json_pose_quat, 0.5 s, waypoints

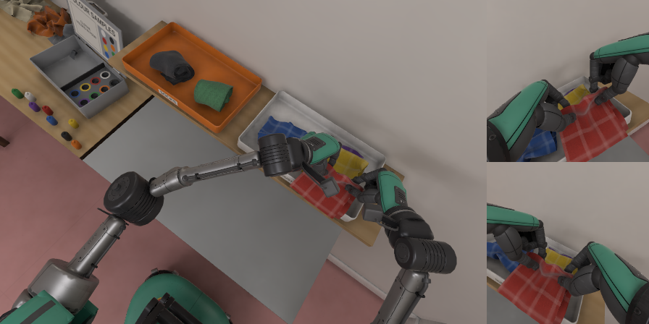R 666 -133 434, 17 40 -90, 96 13 24, 0, tips 19 35 124, 17 49 125, 6 45 63, -10 43 56, -22 42 51. L 663 -64 429, 15 -40 -90, -96 15 -23, 0, tips 17 -39 124, 16 -56 126, 6 -45 63, -10 -43 56, -22 -42 51. Base. Camera 322 15 978, 38 15 -91, 58 -81 11
{"right": {"position": [0.666, -0.133, 0.434], "rotation": [0.064, -0.625, -0.749, -0.211], "gripper": 0.000, "thumb": [0.019, 0.035, 0.124], "index": [0.017, 0.049, 0.125], "middle": [0.006, 0.045, 0.063], "ring": [-0.010, 0.043, 0.056], "little": [-0.022, 0.042, 0.051]}, "left": {"position": [0.663, -0.064, 0.429], "rotation": [0.069, 0.618, -0.754, 0.209], "gripper": 0.000, "thumb": [0.017, -0.039, 0.124], "index": [0.016, -0.056, 0.126], "middle": [0.006, -0.045, 0.063], "ring": [-0.010, -0.043, 0.056], "little": [-0.022, -0.042, 0.051]}, "base": [0.000, 0.000, 0.000]}

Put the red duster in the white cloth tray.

{"right": {"position": [0.732, -0.135, 0.407], "rotation": [0.066, -0.628, -0.747, -0.209], "thumb": [0.018, 0.064, 0.111], "index": [0.023, 0.020, 0.109], "little": [-0.021, 0.041, 0.052]}, "left": {"position": [0.729, -0.066, 0.401], "rotation": [0.075, 0.618, -0.755, 0.206], "thumb": [0.019, -0.068, 0.111], "index": [0.022, -0.027, 0.111], "middle": [0.006, -0.044, 0.063], "little": [-0.021, -0.042, 0.051]}}
